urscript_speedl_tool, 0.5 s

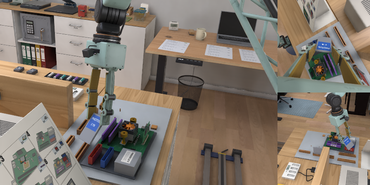R -99 522 853, -7 95 -32, -64 20 74, 69. Base. Camera 682, 3 45 89, 100 -7 0

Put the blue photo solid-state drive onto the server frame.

speedl(in_tool([0.009, -0.059, 0.009, 0.15, -0.46, 0.98]), a=5)
rq_move(170)
set_base([0.000, 0.000, 0.000])
